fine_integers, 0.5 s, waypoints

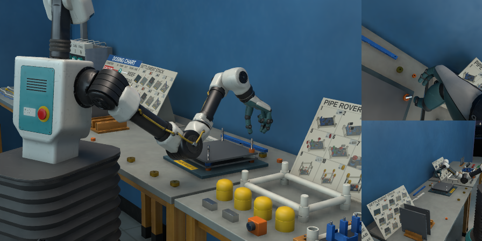R 599 -423 138, -2 0 -100, 84 -55 -1, 37, tips 15 20 124, 24 72 125, 6 72 125, -10 41 65, -22 40 58. Base. Camera -1206 -1202 615, 83 51 -22, 52 -85 0
59899,-42308,13766,-27610,-14888,253,3745,1498,1974,12426,2371,7244,12508,583,7192,12535,-1025,4097,6492,-2182,3950,5837,0,0,0

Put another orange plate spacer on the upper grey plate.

67437,-47826,7785,-26196,-16997,425,3633,1498,2050,12424,2368,7262,12506,580,7208,12533,-1025,3997,6588,-2088,3958,5911,-2,0,0
